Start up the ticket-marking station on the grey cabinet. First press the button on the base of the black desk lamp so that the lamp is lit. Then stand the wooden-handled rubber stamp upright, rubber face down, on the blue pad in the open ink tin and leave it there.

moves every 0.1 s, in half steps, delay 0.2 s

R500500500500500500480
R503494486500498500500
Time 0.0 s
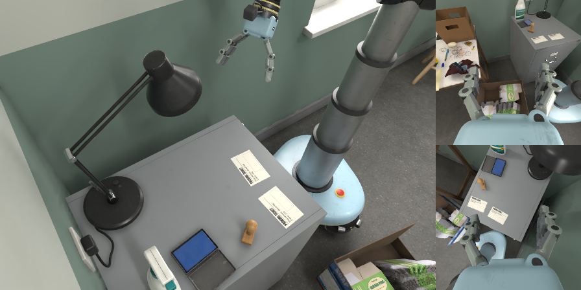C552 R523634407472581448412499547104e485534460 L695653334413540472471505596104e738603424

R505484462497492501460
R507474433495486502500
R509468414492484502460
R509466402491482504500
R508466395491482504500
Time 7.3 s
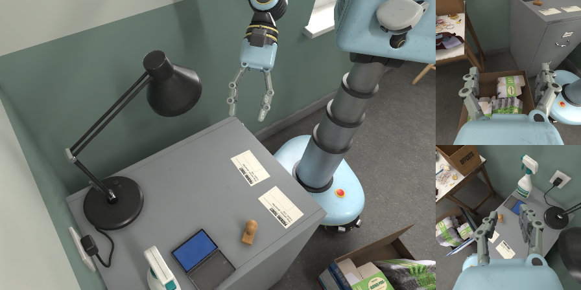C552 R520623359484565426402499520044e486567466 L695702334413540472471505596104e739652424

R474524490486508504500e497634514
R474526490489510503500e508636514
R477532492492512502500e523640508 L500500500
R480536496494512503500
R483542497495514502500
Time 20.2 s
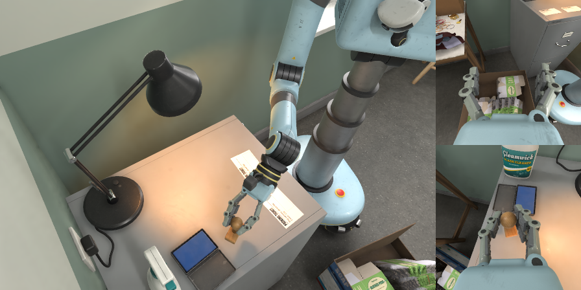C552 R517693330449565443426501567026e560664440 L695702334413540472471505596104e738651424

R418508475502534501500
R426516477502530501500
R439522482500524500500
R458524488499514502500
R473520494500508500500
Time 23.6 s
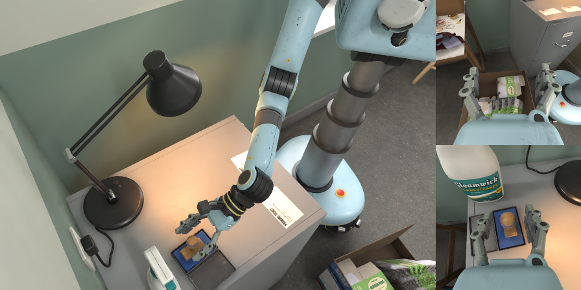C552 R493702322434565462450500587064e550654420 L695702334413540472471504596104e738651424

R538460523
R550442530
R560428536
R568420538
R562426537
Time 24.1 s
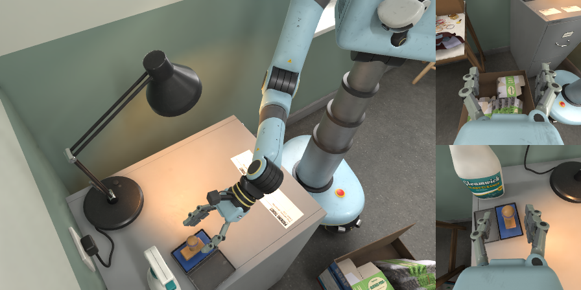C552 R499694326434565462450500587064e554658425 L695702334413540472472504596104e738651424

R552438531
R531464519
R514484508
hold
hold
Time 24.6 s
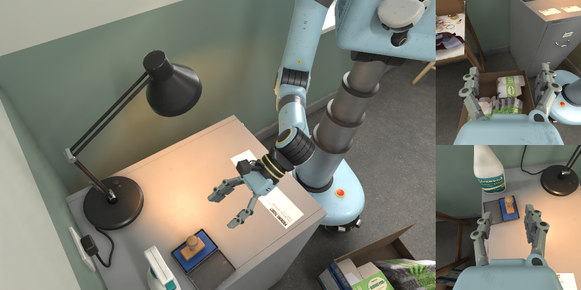C552 R513678334434565462450500587064e564662431 L695702334413540472472504596104e738651424

hold
hold
hold
hold
hold
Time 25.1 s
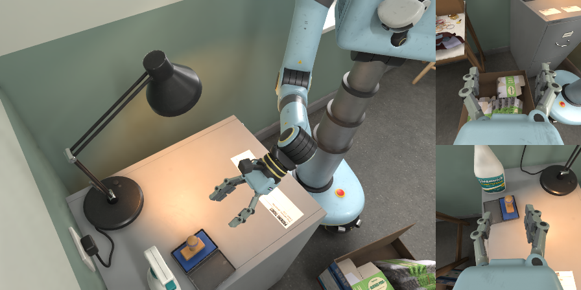C552 R514678334434565462450500587064e564662431 L695702334413540472471504596104e738651424

hold
hold
hold
hold
hold
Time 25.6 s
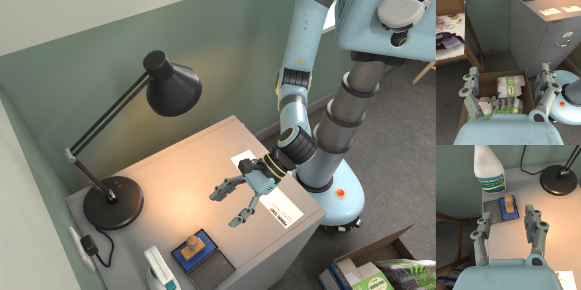C552 R514678334434565462450500587064e565662431 L695702334413540472471504596104e738651424

done
